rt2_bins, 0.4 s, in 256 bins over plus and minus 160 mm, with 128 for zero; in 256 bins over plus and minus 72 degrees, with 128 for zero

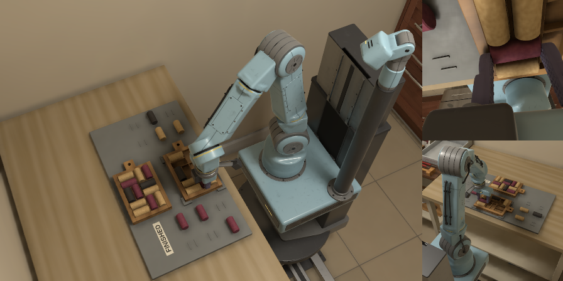R 382 55 49, 0 -1 -100, 0 -100 1, 47. Camera 703 745 1408, -25 -50 -83, -90 43 0

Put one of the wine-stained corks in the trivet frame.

0 128 128 128 128 128 129 53
